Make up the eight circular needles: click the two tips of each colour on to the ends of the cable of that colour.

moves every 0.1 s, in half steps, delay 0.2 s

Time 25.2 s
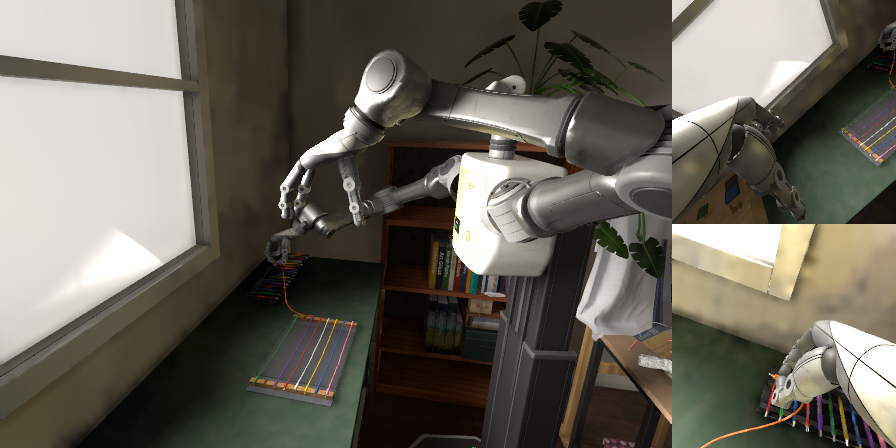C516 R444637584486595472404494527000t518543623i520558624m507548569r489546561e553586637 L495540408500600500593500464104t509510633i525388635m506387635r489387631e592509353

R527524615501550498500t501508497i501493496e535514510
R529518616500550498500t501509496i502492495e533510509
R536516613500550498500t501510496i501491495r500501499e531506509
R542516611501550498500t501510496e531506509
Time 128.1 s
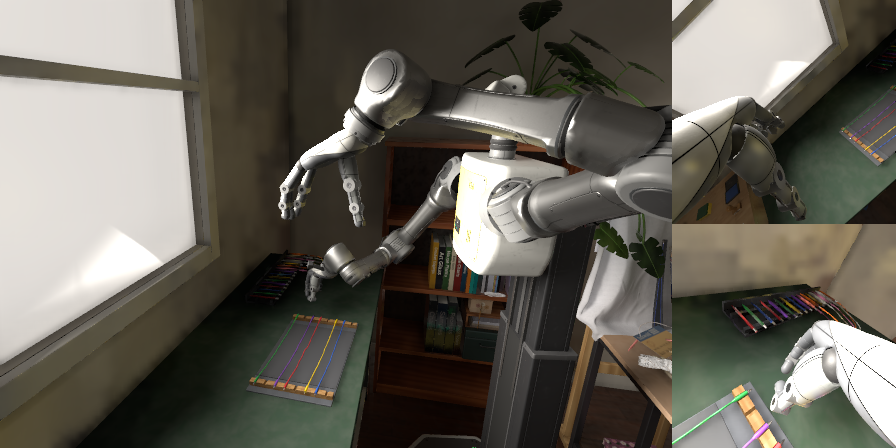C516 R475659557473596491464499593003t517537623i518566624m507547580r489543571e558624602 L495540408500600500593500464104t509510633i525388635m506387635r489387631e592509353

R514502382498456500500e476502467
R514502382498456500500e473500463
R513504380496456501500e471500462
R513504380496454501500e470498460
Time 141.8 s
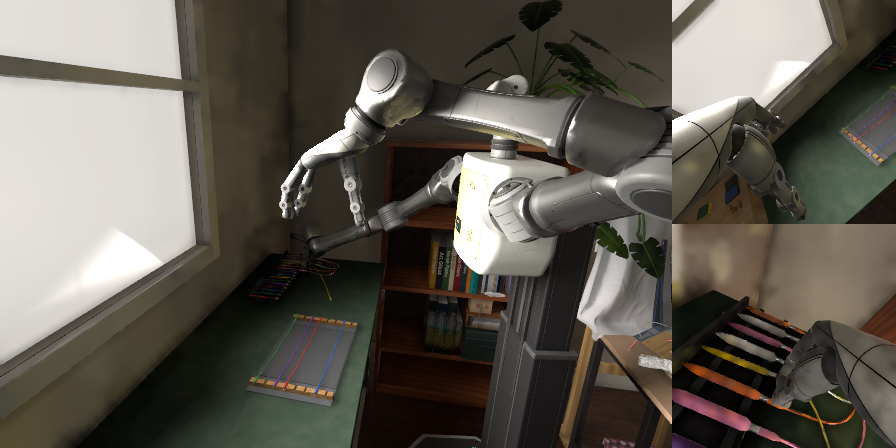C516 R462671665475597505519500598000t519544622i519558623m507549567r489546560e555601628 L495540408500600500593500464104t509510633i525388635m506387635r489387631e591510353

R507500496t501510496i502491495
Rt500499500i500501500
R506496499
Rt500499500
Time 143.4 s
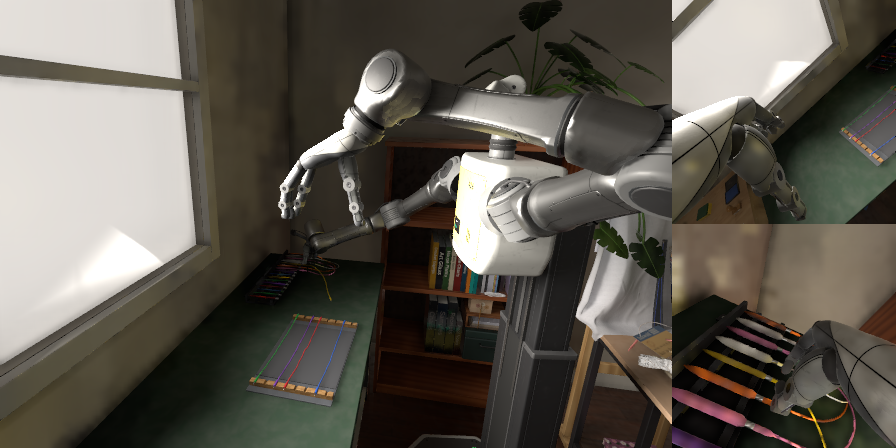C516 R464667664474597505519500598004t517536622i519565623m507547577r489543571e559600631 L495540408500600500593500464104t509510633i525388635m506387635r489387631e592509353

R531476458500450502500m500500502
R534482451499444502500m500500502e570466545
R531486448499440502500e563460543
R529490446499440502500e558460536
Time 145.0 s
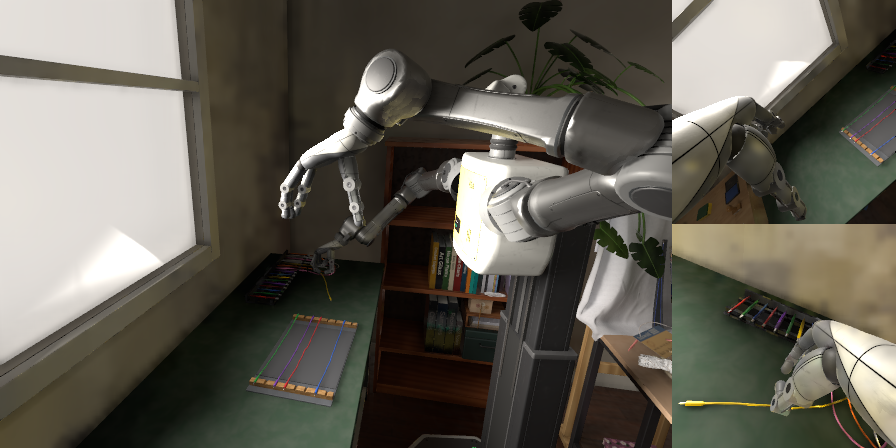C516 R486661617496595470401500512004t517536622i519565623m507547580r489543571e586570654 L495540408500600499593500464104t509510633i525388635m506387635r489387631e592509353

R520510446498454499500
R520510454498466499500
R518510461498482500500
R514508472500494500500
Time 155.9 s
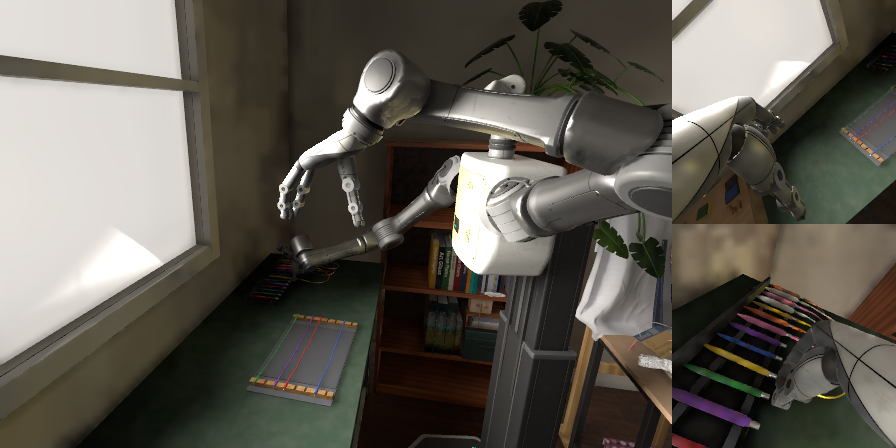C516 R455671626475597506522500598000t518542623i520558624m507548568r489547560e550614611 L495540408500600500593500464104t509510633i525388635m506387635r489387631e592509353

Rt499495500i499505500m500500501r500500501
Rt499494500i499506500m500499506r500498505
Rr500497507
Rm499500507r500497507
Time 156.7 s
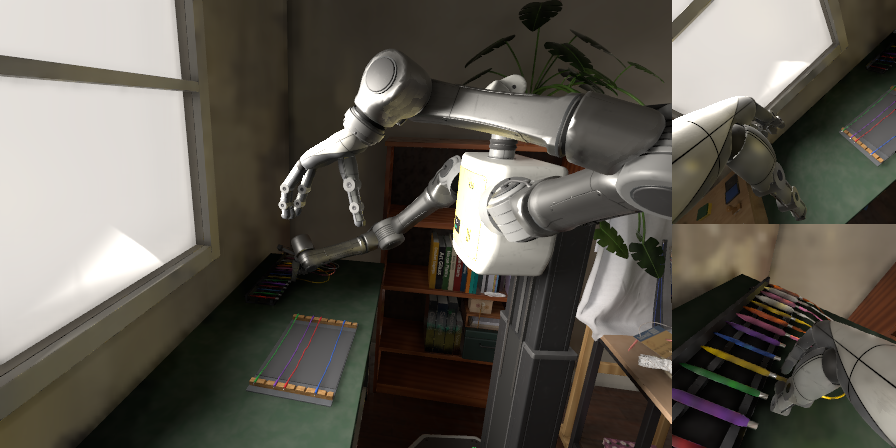C516 R456671626475597506522500598004t517536623i519566624m507547577r489543569e550614611 L495540408500600500593500464104t509510633i525388635m506387635r489387631e592509353

R503478497
R506478492
R512476473500498500500e503498505
R515472441500490500500
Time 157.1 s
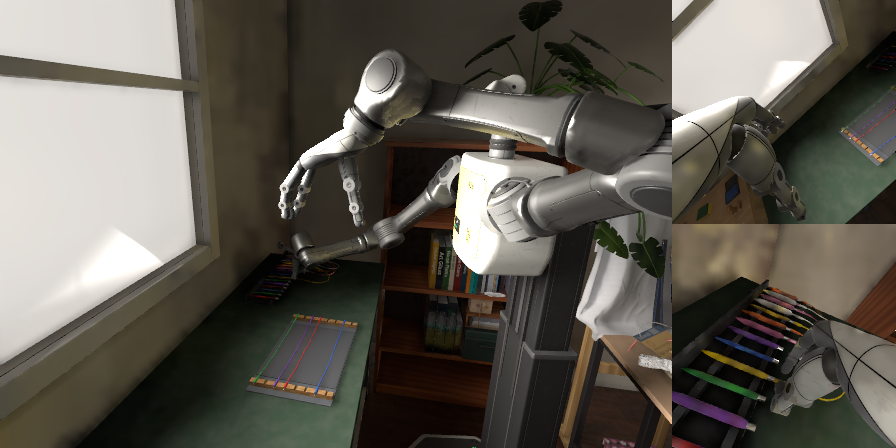C516 R456669626475597506522500598004t517536623i519566624m507547580r489543571e551614611 L495540408500600500593500464104t509510633i525388635m506387635r489387631e592509353

R517472414500480500500
R516476394500470502500
R514482384500462502500e510512491
R512488382498460500500e504508491
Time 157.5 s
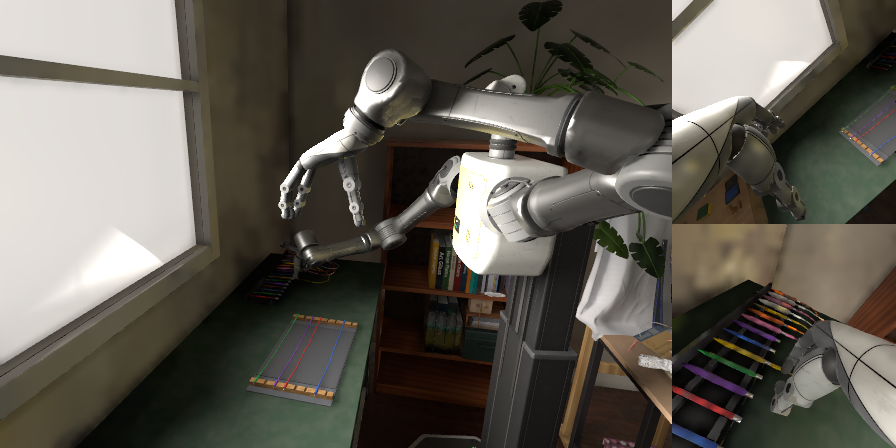C516 R458663614474596504514500599004t517536623i519566624m507547580r489543571e553615612 L495540408500600500593500464104t509510633i525388635m506387635r489387631e592509353

R510492383498460500500e499510486
R509494381499458502500e494510481
R507494381498458500500e491508478
R508494383498460500500e486508475
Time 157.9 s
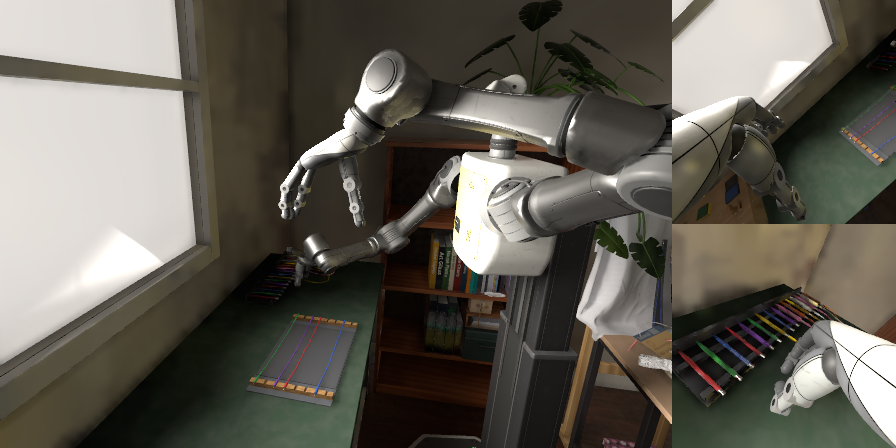C516 R461660588473596497485499599004t517536623i519566624m507547580r489543571e554618609 L495540408500600500593500464104t509510633i525388635m506387635r489387631e592509353

R506496384499460502500e481506472
R504498382497460503500e479504470
R504500382496460501500e476504467
R504500384498460500500e475502465
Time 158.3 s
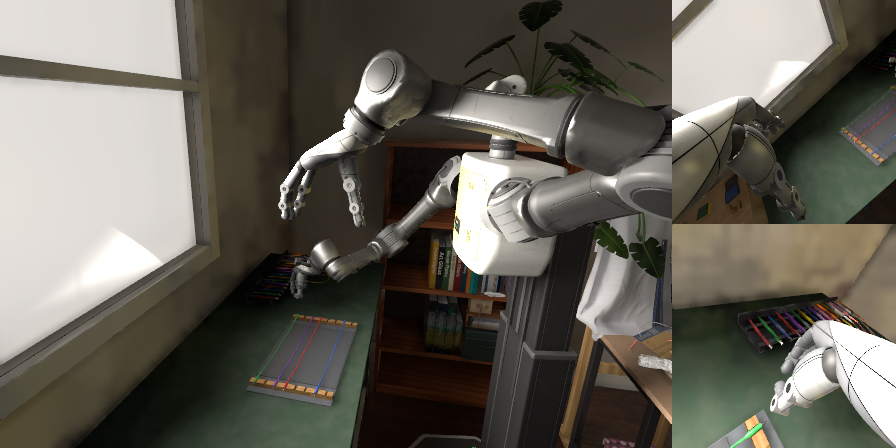C516 R462659562474596488456499590004t517536623i519566624m507547580r489543571e552620604 L495540408500600500593500464104t509510633i525388635m506387635r489387631e592509353

R504500382498458500500e473500461
R504500382496458501500e473498461
R504502384496460501500e470498458
R504504384496460501500e469496454
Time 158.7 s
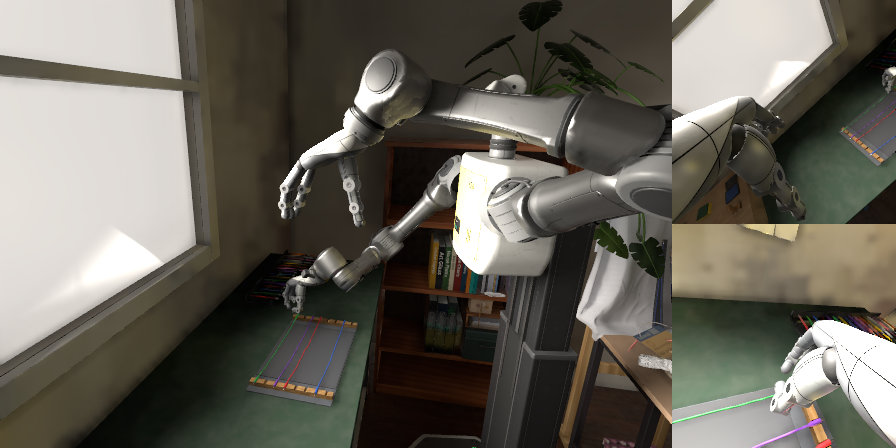C516 R463659535478596480431499572004t517536623i519566624m507547580r489543571e546620596 L495540408500600500593500464104t509510633i525388635m506387635r489387631e592509353

R502506383496460501500e468492452
R502504383497460503500e467490448
R502506385496460501500e467490446
R504510384496460501500e468488442
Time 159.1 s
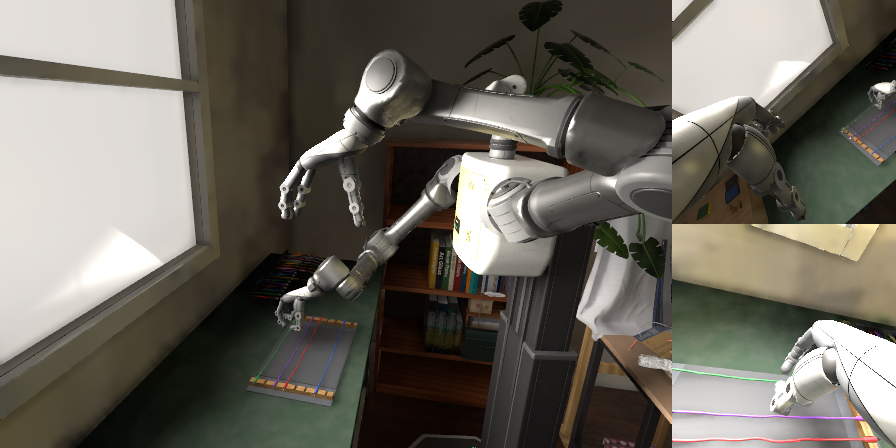C516 R463661508485595473412500548004t517536623i519566624m507547580r489543571e540619586 L495540408500600500593500464104t509510633i525388635m506387635r489387631e592509353

R504510392496470501500e475490434
R504510409498486500500e484496430
R505508433e491500436
R504506456e496500456
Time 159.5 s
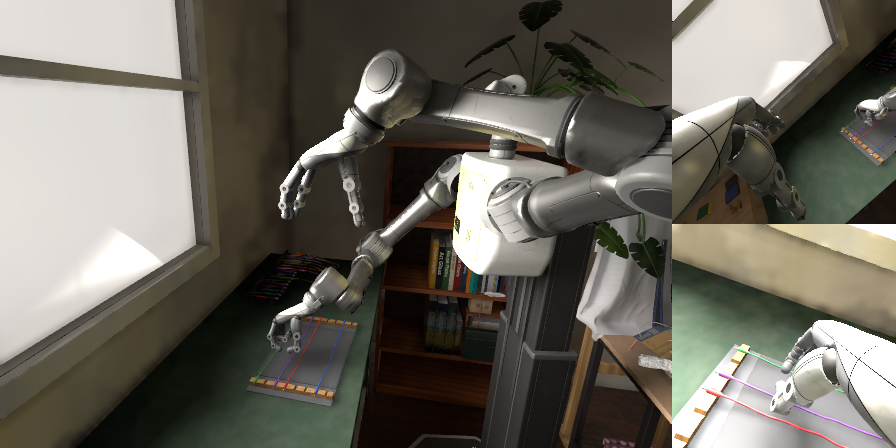C516 R464663483493595469403500523004t517536623i519566624m507547580r489543571e533617573 L495540408500600500593500464104t509510633i525388635m506387635r489387631e592509353

R501502477
R501500494
hold
R502498501
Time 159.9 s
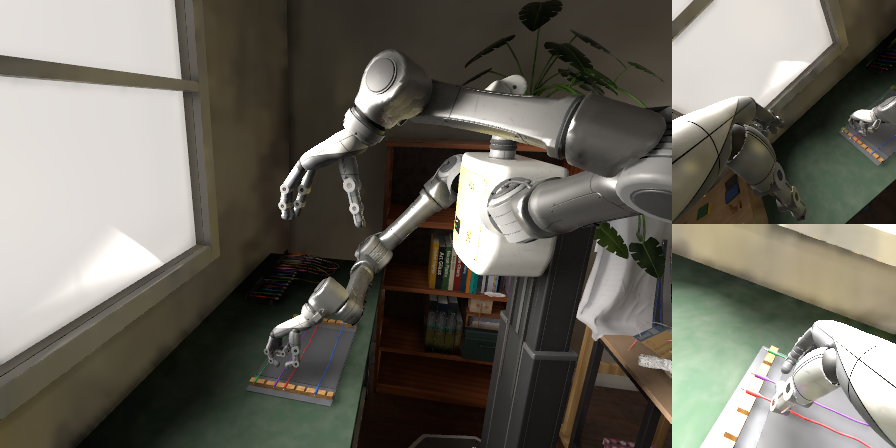C516 R465665472493595469402500521004t517536623i519566624m507547580r489543571e532617563 L495540408500600500593500464104t509510633i525388635m506387635r489387631e592509353

hold
R496506491
R484520473502502500500
R482526467502504500500
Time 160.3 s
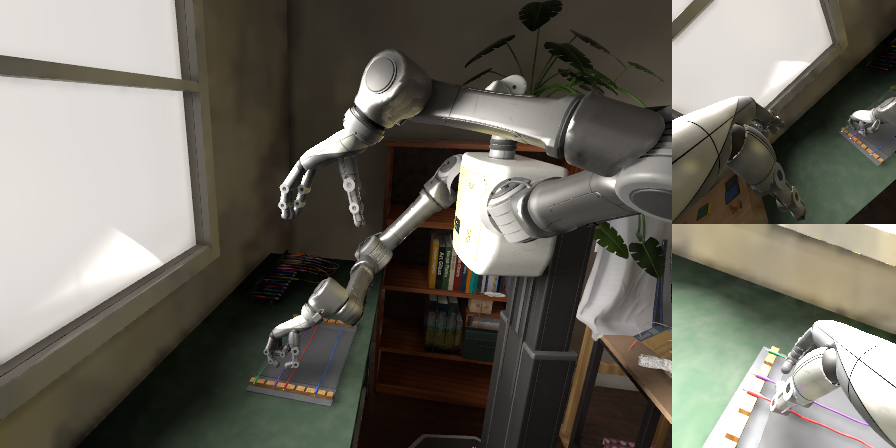C516 R465665471493595469402500521004t517536623i519566624m507547580r489543571e532617562 L495540408500600500593500464104t509510633i525388635m506387635r489387631e592509353

R490524476502506500500
R497520488
R501516498502502501500
R504510501
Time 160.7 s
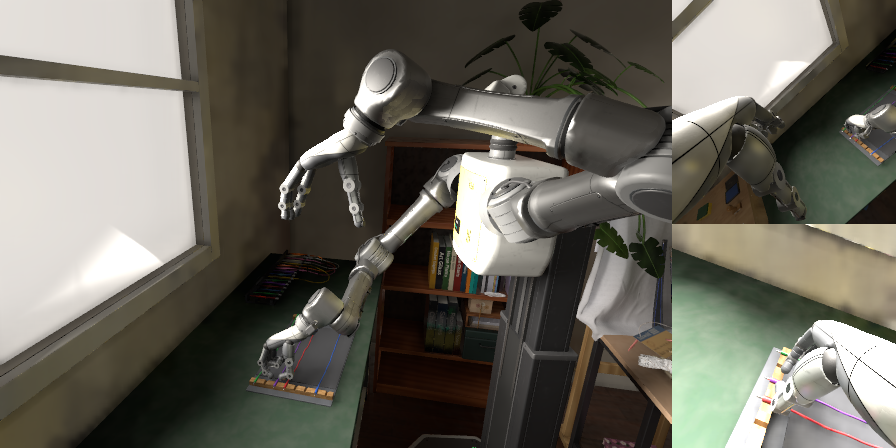C516 R461670465493595470403501524004t517536623i519566624m507547580r489543571e532616553 L495540408500600500593500464104t509510633i525388635m506387635r489387631e592509353

hold
Rt500499500
Rt500501500i500499500
Rt501504500i500496500
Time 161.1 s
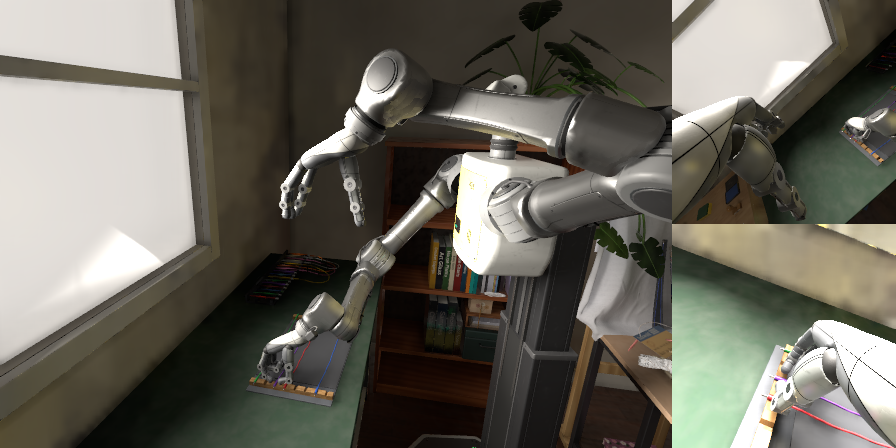C516 R461672465492595471403499525003t517537622i519566623m507547580r489543571e532617551 L495540408500600500593500464104t509510633i525388635m506387635r489387631e592509353

Ri500496501
hold
Rt500503501i500496501
Rt500504501i500496501
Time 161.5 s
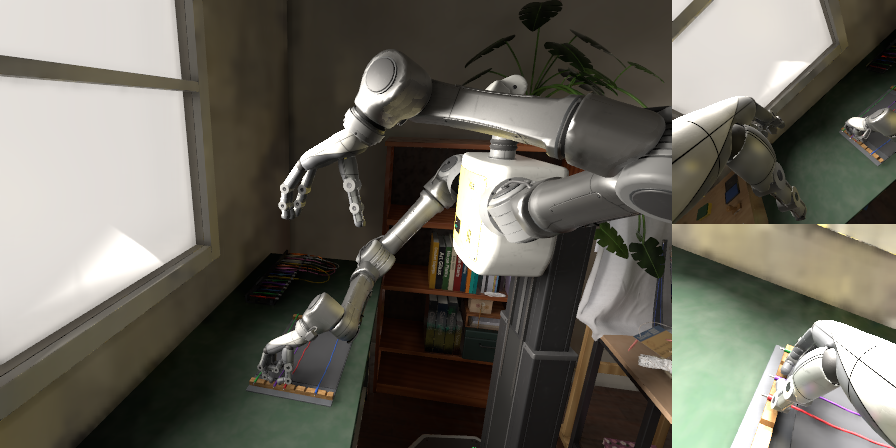C516 R461672465492595471403499525000t518540622i519563623m507547580r489543571e532617551 L495540408500600500593500464104t509510633i525388635m506387635r489387631e592510353

R503504503t500499501i500496501
Rt500498500i501496500
Rt500503498i500497498m500500499
Rt501508497i501495497m500500497r500500497
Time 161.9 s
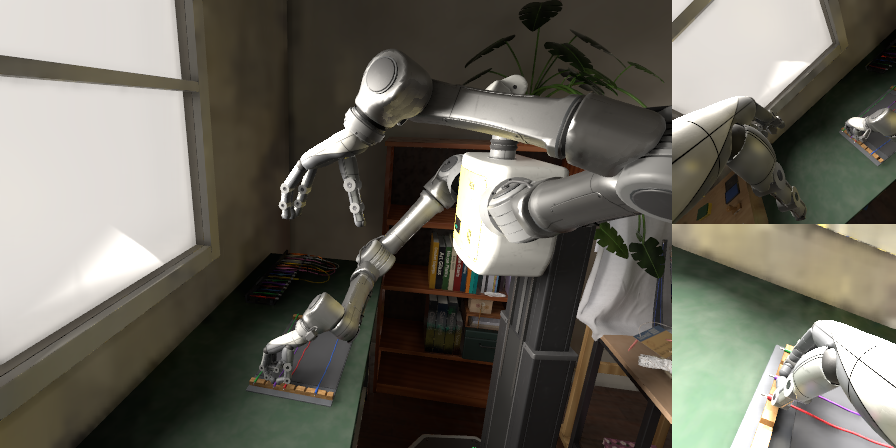C516 R461672465492595471403499525000t518542623i519559624m507547580r489543571e532617551 L495540408500600500593500464104t509510633i525388635m506387635r489387631e592510353

R503502503t501512496i501493496m500500496
R501494504t501511497r500500497
R499486504t501511497m500500497r500500497
R493488504t501509497i501493496m500500497r500500497
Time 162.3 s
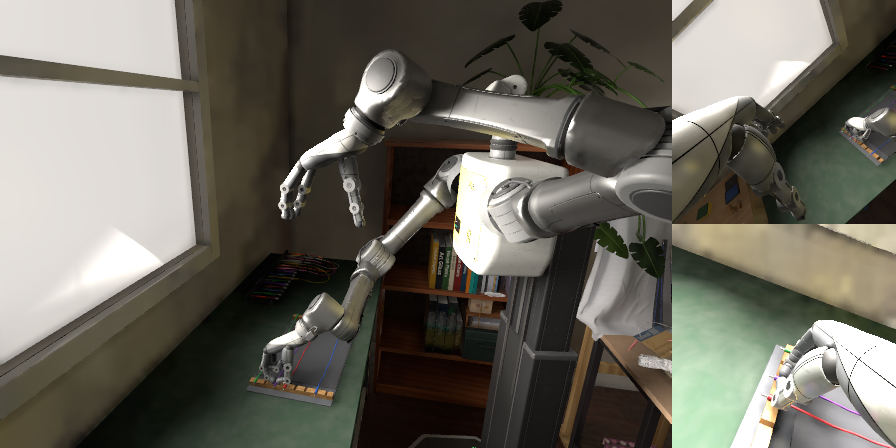C516 R461672465492595471403499525000t518541622i519558623m507547577r489544569e532617551 L495540408500600500593500464104t509510633i525388635m506387635r489387631e592510353

R489498505t501505498i501496498
R493506504t500502499i500498499m500500501r500500501e493492496
R500510502t500499500i500501500m500500502r500500502
hold
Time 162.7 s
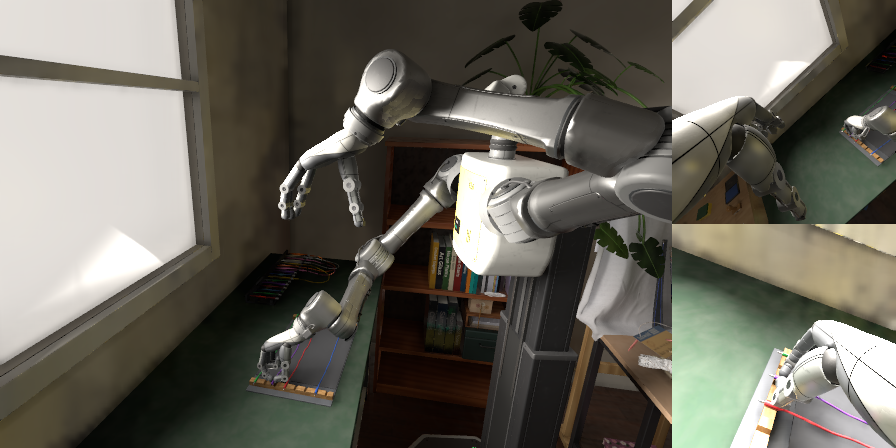C516 R459671465492595471403500525000t518542623i519558624m507547574r489544565e532616551 L495540408500600500593500464104t509510633i525388635m506387635r489387631e592510353

Rt500498500
Rt500501500i500499500m500500505r500500504
Rt500504499i500497499m500500503r500500503
Rt500505498i500496498m499500500r500501500
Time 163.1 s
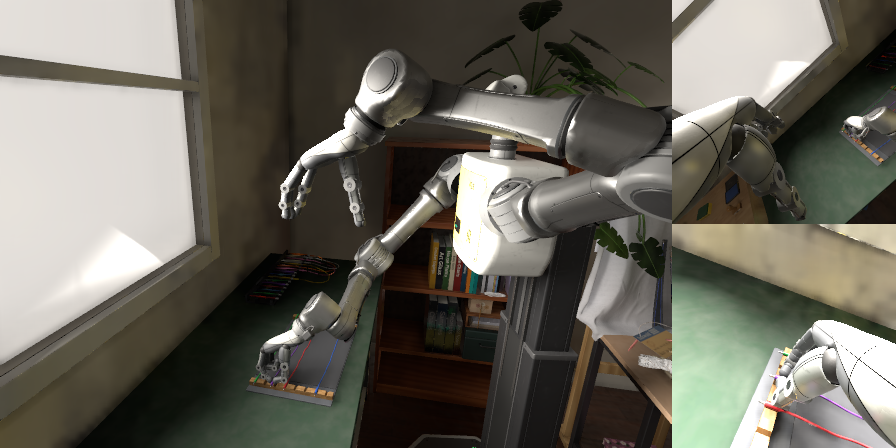C516 R459672465492595471403499525000t518542622i519559623m507547576r489544567e531616551 L495540408500600500593500464104t509510633i525388635m506387635r489387631e592509353

R502496501m500500497r500500497
R502486501t500506498i501495498m500500497r500500497
R502474501t500506498i501494497m500500497r500500497
R503470503t500505498i501495498m500500497r500500497
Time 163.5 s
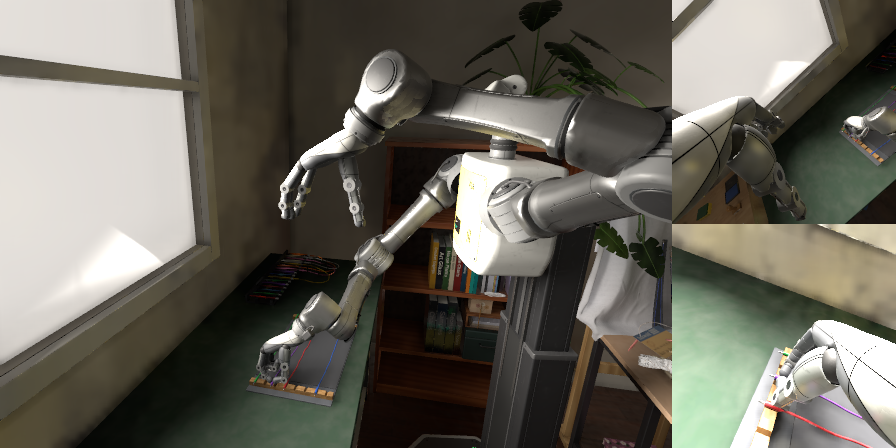C516 R459671465492595471403500525000t518542622i519558623m507547577r489544568e531616552 L495540408500600500593500464104t509510633i525388635m506387635r489387631e592510353

R503480503t500504499i501496499m500500497r500500497
Rt500504499m500500497r500501497
hold
Rt500504498m500501498
